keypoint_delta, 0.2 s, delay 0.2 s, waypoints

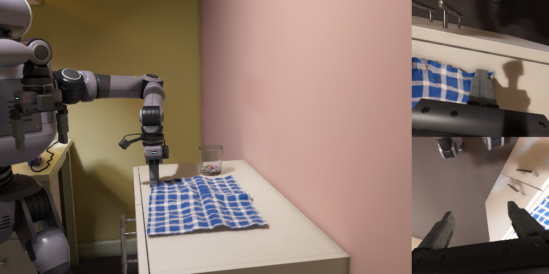R -390 203 974, 0 100 0, 70 0 72, 94. L -164 393 1241, 0 100 0, -18 0 98, 0. Camera 1207, 0 20 98, 100 1 0

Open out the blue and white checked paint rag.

R500500500 L496502500502500499502499499
